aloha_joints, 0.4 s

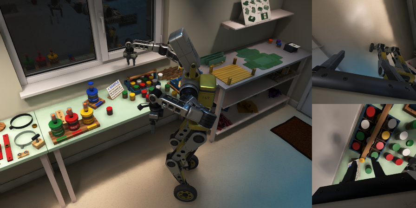R joints 98 39 -87 51 -97 102 -70, 571 -382 263, -2 -13 -99, -99 17 -1, 42. L joints 52 121 -29 126 -59 99 -162, 223 413 335, 0 0 -100, 0 -100 0, 110. Torso joints 411. Base. Camera 54 1439 1307, 12 -78 -62, -99 -17 1
[0.905, 2.105, -0.509, 2.200, -1.034, 1.732, -2.827, 1.00, 1.713, 0.679, -1.527, 0.882, -1.697, 1.785, -1.219, 0.38, 0.411, 0.000, 0.000, 0.000]

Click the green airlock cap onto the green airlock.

[0.905, 2.105, -0.508, 2.200, -1.034, 1.733, -2.827, 1.00, 1.708, 0.696, -1.526, 0.918, -1.694, 1.786, -1.190, 0.38, 0.411, 0.000, 0.000, 0.000]
